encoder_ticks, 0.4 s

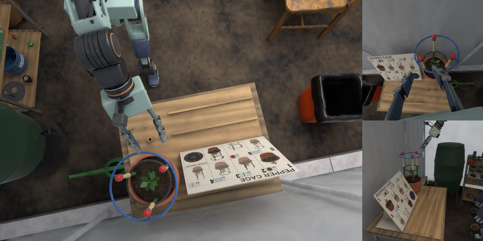R joints -49 20 -35 91 21 37 -15, 631 240 454, 55 22 -80, 37 -93 0, 60. Torso joints 406. Base. Camera 688 327 1097, -17 0 -99, 3 100 0
1485,2274,1645,3084,2287,2471,1877,60,406,0,0,2048

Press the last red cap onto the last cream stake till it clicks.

1466,2242,1636,3119,2263,2467,1891,60,406,0,0,2048
